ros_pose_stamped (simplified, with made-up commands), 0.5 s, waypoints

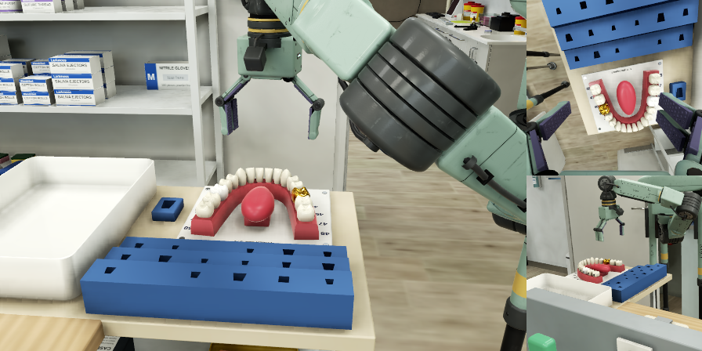R 563 -195 178, 0 0 -100, 90 -44 0, 120. Base. Camera 684 502 402, -14 -91 -38, -99 16 -1
pose: {position: {x: 0.5627, y: -0.1947, z: 0.1775}, orientation: {x: 0.850, y: 0.527, z: 0.000, w: 0.001}}
gripper: {position: 0.1200}
base: {forward: 0.0000, left: 0.0000, turn_left: 0.000}

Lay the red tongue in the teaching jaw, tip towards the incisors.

finished: true
